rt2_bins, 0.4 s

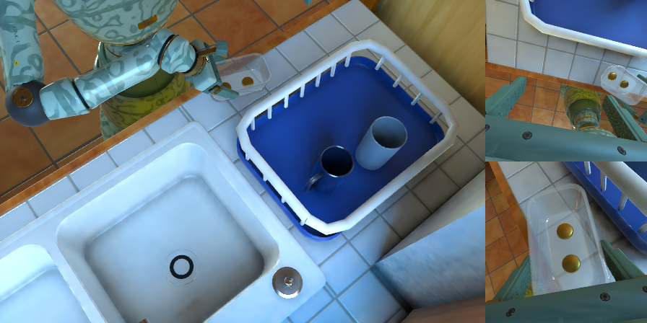R 456 41 966, 20 61 -77, 94 -34 -2, 90. L 501 273 1170, 0 0 -100, 0 -100 0, 110. Camera 930 -351 1889, -27 29 -92, 61 79 6

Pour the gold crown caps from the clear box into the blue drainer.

0 135 130 196 124 153 111 57 128 128 128 128 128 128 0
